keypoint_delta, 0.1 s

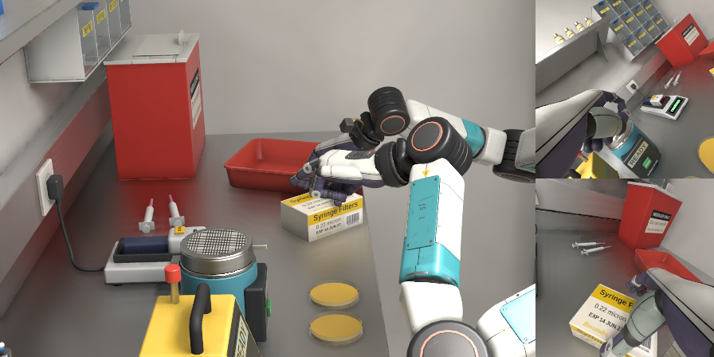R 75 679 1658, -31 92 -22, -58 0 81, 93, tips 15 -10 122, 21 103 119, 4 105 123, -13 105 120, -28 101 99. L 60 540 1252, -43 88 20, 78 47 -41, 0, tips 33 -78 94, 29 -110 116, 5 -29 74, -8 -26 68, -19 -28 64. Camera 1655, -2 36 93, 100 4 0

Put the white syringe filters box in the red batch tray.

R500523499501499500501500500t500500500i500500500m500500500r500500500l500500500 Lt500500500i500500500m500500500r500500500l501500501
